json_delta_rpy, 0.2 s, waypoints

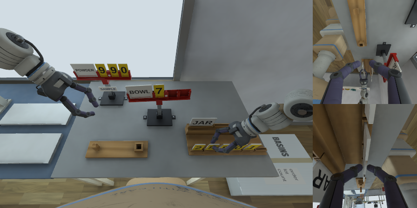R 289 -251 92, -8 50 -86, -100 -2 8, 9, tips 0 -13 146, 0 12 147. L 347 216 281, -8 -50 -86, 100 -3 -8, 20, tips 0 19 146, 0 -18 146. Base. Head 0 53. Camera 92 0 648, 60 0 -80, 0 -100 0

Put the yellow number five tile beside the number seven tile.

{"right": {"position": {"x": 0.0, "y": -0.3, "z": -11.5}, "rotation": {"roll": 0.0, "pitch": -0.1, "yaw": -0.1}, "grip": 0.00, "thumb": {"thumb_x": 0.0, "thumb_y": 24.4, "thumb_z": -11.9}, "index": {"index_x": 0.0, "index_y": -34.2, "index_z": -20.2}}, "left": {"position": {"x": -0.5, "y": 0.0, "z": 0.2}, "rotation": {"roll": 0.1, "pitch": -0.4, "yaw": 0.3}, "index": {"index_x": 0.0, "index_y": -1.1, "index_z": 0.0}}, "base": {"forward": 0.4, "left": 0.8, "turn_left": 0.0}}
